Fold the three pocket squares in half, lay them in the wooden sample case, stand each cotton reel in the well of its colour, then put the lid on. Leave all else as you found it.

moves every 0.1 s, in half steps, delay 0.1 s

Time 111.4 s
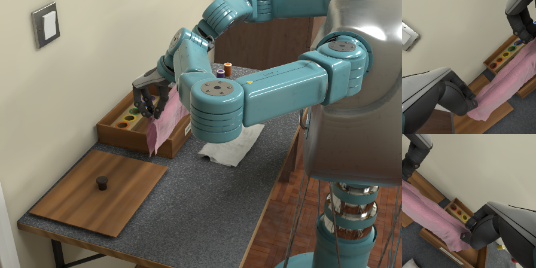C532 R487667577500600500407500537000t516535622i520549623m504543624e543632631 L470667534500600500593500464000t514467623i519455624m504457623e505619452

R510502543 L510502541
R512502547 L510502548
R511502551 L512502553
R514504557 L514502557
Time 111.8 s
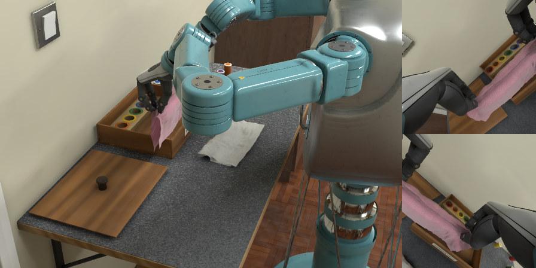C532 R489668588500600500407500537000t516535622i520549623m504543624e547633640 L472668545500600500593500464000t514467623i519455624m504457623e500620461

R513504560 L513502560
R513502560 L513502560
R514502559e534496549 L513502560e482496559
R514504559 L514504559500502500500
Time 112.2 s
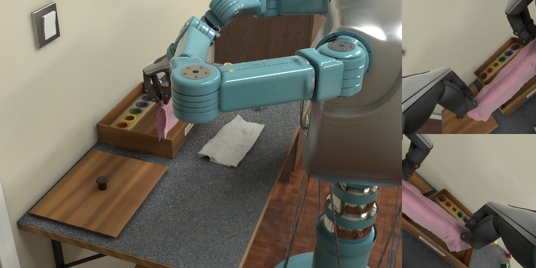C532 R492668600500600500407500537000t516535622i520549623m504543624e554634650 L475668558500600500593500464000t514467623i519455624m504457623e496620473

R513502555 L513502555
R511502549 L511502549
R510502541 L510502541
R508502536 L509502533
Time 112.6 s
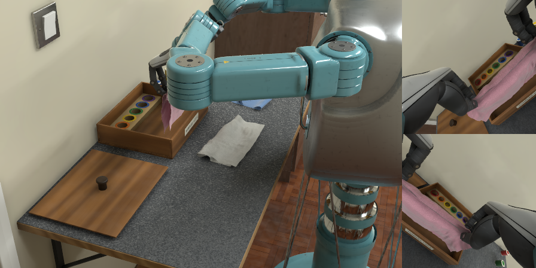C532 R494669609500600500407500537000t516535622i520549623m504543624e561634658 L477669567500600499593500463000t514467623i519455624m504457623e494621484

R504502520 L504500520
L501500508
R500500500
hold
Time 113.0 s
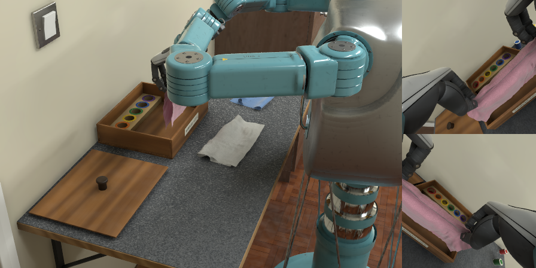C532 R495669612500600500407500537000t516535622i520549623m504543624e563634660 L478669570500600500593500463000t514467623i519455624m504457623e494621487

hold
hold
hold
hold
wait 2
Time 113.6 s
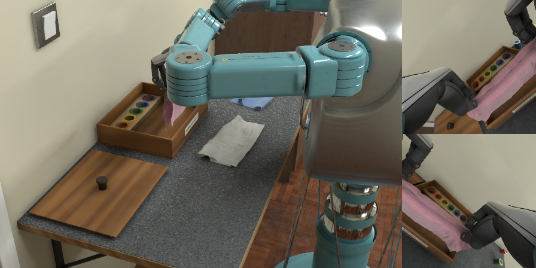C532 R495669612500600500407500537000t516535622i520549623m504543624e563634660 L478669570500600500593500463000t514467623i519455624m504457623e494621487

L500502500
R500508500 L498508501
R499516503 L497516503
R498522505 L497520503
R498524505501500502500 L500522504
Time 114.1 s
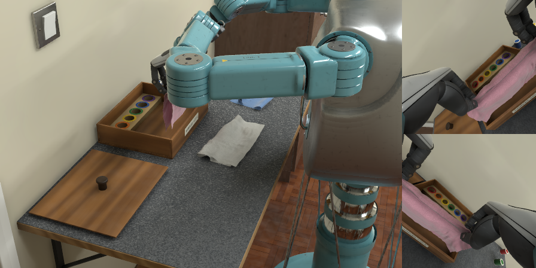C532 R494672613500600500407500537000t516535622i520549623m504543624e563636660 L477672570500600500593500463000t514467623i519455624m504457623e494623487

R500524504 L499526503
R501526502 L501528502e500508500
R503530501 L503532501502500499500
R506534498e507510502 L504532499
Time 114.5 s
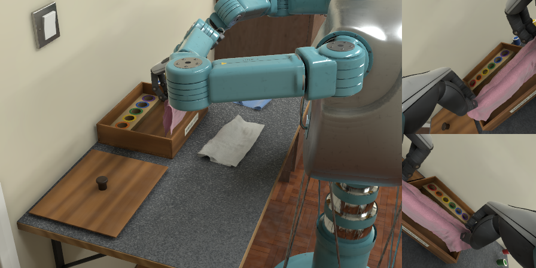C532 R494677613500600500407500537000t516535622i520549623m504543624e565639660 L478677571500600500593500463000t514467623i519455624m504457623e494625488

R507536497 L507536495
R507536497 L509534496
R506532498 L506532498
R500526500499500498500 L498528501
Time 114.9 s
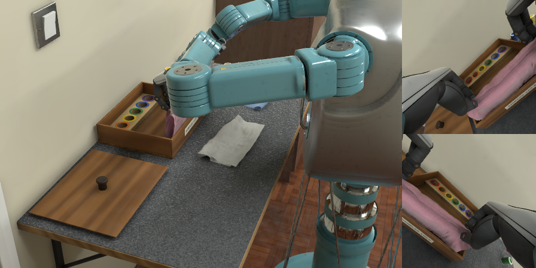C532 R496685613500600500407500537000t516535622i520549623m504543624e566642660 L479685570500600501593500463000t514467623i519455624m504457623e494629487

R487522505499500496500 L489524504499500496500
R476518509498500494500 L478518509497500493500
R468516512496500491500 L468516512496500491500
R465516514496500491500 L465518514496500491500
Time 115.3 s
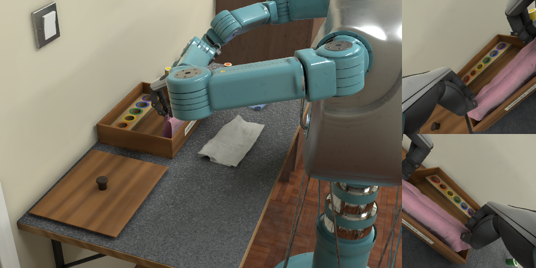C532 R492689614504600498407505537000t516535622i520549623m504543624e565643658 L475689572505600499593495463000t514467623i519455624m504457623e494631490

R465516514496500491500 L466518513496500491500
R468518512496500491500 L470518512496500491500
R472520511497500493500 L472518511497500493500
R474520510497500493500 L472520511497500493500
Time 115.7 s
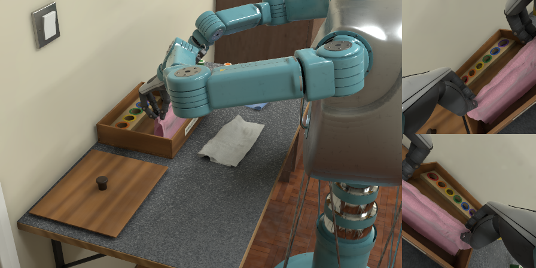C532 R485693617511599496408512537000t516535622i520549623m504543624e561643654 L468693574512599496592488463000t514467623i519455624m504457623e495632494

R474520510496500491500 L472520511496500491500e500500528
R474520510496500491500 L474520510496500491500
R476520509497500493500 L476520509497500493500
R478520509495500493500 L478520509497500493500
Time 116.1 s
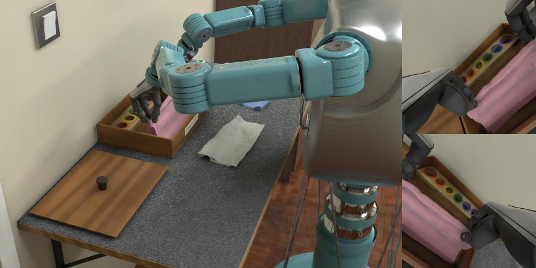C532 R480697619518598493409519536000t516535622i520549623m504543624e557643650 L463697576518598493591480464000t514467623i519455624m504457623e495633500

R478520511497500493500 L478520509497500493500
R480522508497500493500 L480522508497500493500
R481522507497500493500 L481522507497500493500
R483522507497500493500 L483520507497500493500
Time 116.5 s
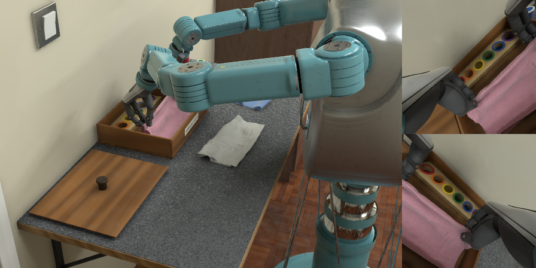C532 R476702620524597491410526536000t516535622i520549623m504543624e554644645 L459702578524597491590474464000t514467623i519455624m504457623e496635506

R485520506497500493500 L485520506497500493500
R485518506498500494500 L485520506498500494500
R487518505498500494500 L487518505498500494500
R489516504498500494500 L489518504498500494500
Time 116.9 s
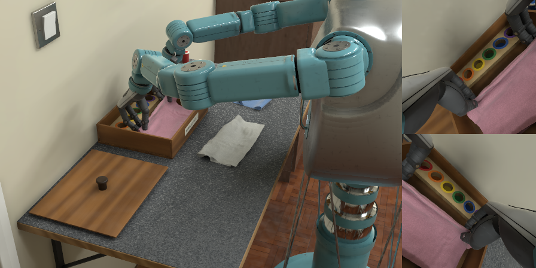C532 R473706622530595488412532535000t516535622i520549623m504543624e550644640 L456706579530595489588468465000t514467623i519455624m504457623e498637513

R491516504499500496500t501510497 L491516504499500496500
R491514504499500496500 L493514503499500496500
Rm501497498 L494508502
Ri500494498
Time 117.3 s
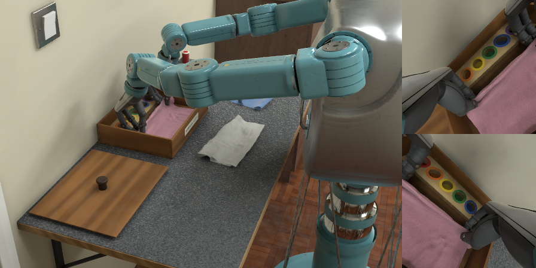C532 R471708622532594487413534534000t516536622i520549623m504543624e548644635 L455709580532594488587466465000t514467623i519455624m504457623e500639518

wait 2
Rt501511496 L500500500
Rt500509497i500496498m500499499 Lt503487496i501508496m501500499
Rt500502500i500505501m500509501 L500498500t502494499i502493502m500490502
R498498501t499494501i501515502m500517501 L498496501t501503500i501484502m500482502
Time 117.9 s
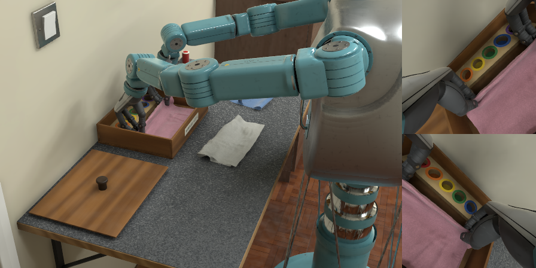C532 R471708622532594488413534534000t516536623i521550623m504545624e548644635 L455709580532594488587466465000t515467623i521454624m505455623e500639518

Rt499490502i500517502m500521501 Lt500507501i500480501m500479502
R498496501i500514502 L498496501i500483501
R496498501i500507500m500512501 L496498501498500501500i500490500
R495500504i500502500m500512502 L494502502m500486502
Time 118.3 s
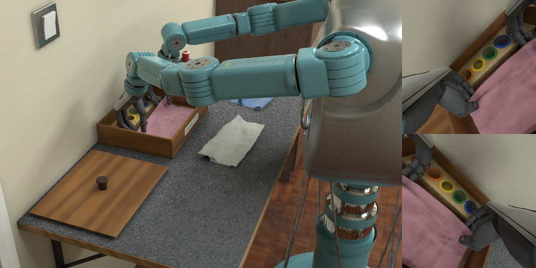C532 R471707622531594488412534535022t515527624i521567626m504560623e548643635 L454707580531594488588466465022t515473624i521434626m505439624e500638518

R496502501m500512503 L496502501m499488501
R499502503m500511503 Lm499488502
Rm500510503 L496502500m499489503
R496502501 L496502500
